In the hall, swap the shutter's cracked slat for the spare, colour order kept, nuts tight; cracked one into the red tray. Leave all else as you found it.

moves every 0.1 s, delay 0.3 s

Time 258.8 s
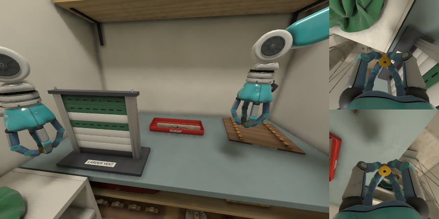C521 R567541329500600500467500406020t500483622i518500623m500517623r485500623e622459290 L420551311500600500411500546021t500519622i516500623m500484622r482500622e376485254 E488521

R501464499500482500500e503489493 L500471500500485500500m500517491
R501465499500482500500e502489493 L500472499500485500500
R499465499501482500500e500489495 L501472499500485500500
R495468499501482500500m501481490 L500472499500485500500
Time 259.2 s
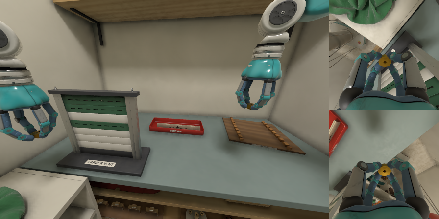C521 R567526329500600500493500400020t500483622i518500623m500517623r485500623e623452286 L419539311500600500403500524021t500519622i516500623m500484622r482500622e375480254 E488521

R492473499500483500500 L500472499500485500500
R486477500500485499500 L500472500500485499500
R478480501500488499500 L500472500500485500500
R466487502500491500500 L500473500500485500500
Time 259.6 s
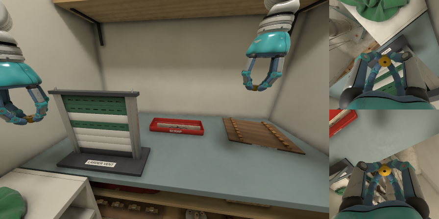C521 R566512329499600500521501402020t500483622i518500623m500517623r485500623e624448284 L419527311499600500400499501021t500519622i516500623m500484622r482500622e375474254 E488521

R456493503500491500500m501481490e469495522 L500473501501485500500
R450496503500491500500m501481490e462495524 L499475503500485500500
R447498503500492500500m501481490e459498523 L497478505500485500500
R447499503500492501500m501481490e457499521 L497482509500485500500
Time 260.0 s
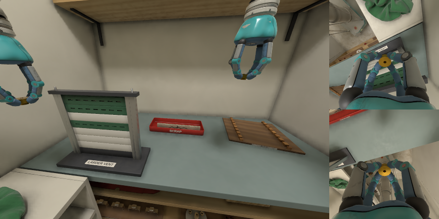C521 R551506330500600500539500408020t500483622i518500623m500517623r485500623e613445291 L420514311500600500403500475021t500518622i516500623m500484622r482500622e375468254 E488521

R448499503500492501500m501481490 L496484512500485500500
R448499503500492500500m501481490 L494487517500485500500
R447500503501492500500m501481490 L492490521500486500500
R446499503501492501500m502481490 L490495526500485500500
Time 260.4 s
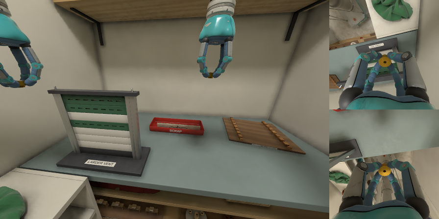C521 R531505332500600500549500413020t500483622i518500623m500517623r485500623e599444299 L418507315500600500410500456021t500518622i516500623m500484622r482500622e377464255 E488521

R448499503500492501500m502481490e449503506 L490498530501485500500
R448499503500492500500m502481490 L489499531501485501500
R448498503501491500500m502481490 L489500531501485501500
R450499503501492500500m502481490 L489500531500485500500
